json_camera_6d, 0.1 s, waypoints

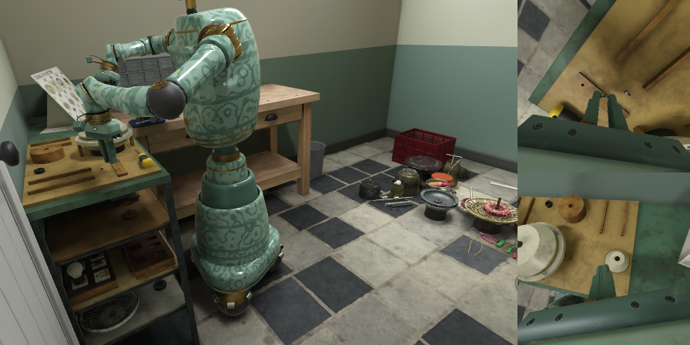R -680 -315 1352, -30 95 -7, -81 -22 55, 0. L -472 -43 1009, 5 90 42, -89 -16 44, 16. Base. Camera 1237, -5 -91 -42
{"right": {"position": [-0.680, -0.315, 1.352], "rotation": [-0.505, -0.222, -0.834, -0.808, -0.218, 0.547], "gripper": 0.000}, "left": {"position": [-0.472, -0.043, 1.009], "rotation": [-0.461, 0.397, -0.794, -0.886, -0.156, 0.436], "gripper": 0.016}, "base": [0.000, 0.000, 0.000]}

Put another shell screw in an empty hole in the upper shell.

{"right": {"position": [-0.680, -0.315, 1.352], "rotation": [-0.514, -0.222, -0.828, -0.801, -0.221, 0.557], "gripper": 0.000}, "left": {"position": [-0.486, -0.042, 1.005], "rotation": [-0.314, 0.416, -0.853, -0.948, -0.093, 0.304], "gripper": 0.013}, "base": [0.000, 0.000, 0.000]}
